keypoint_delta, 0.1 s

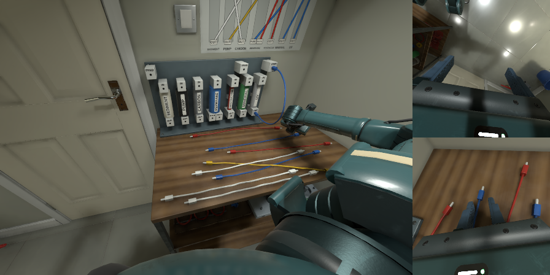R 459 401 572, 58 67 46, 61 1 -79, 30. L -466 249 -72, 0 100 0, -83 0 -55, 110. Base. Head -34 38. Camera 459, 0 61 79, 100 0 0

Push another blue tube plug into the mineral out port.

R511509508499498502499498502 L500500500 B500500500
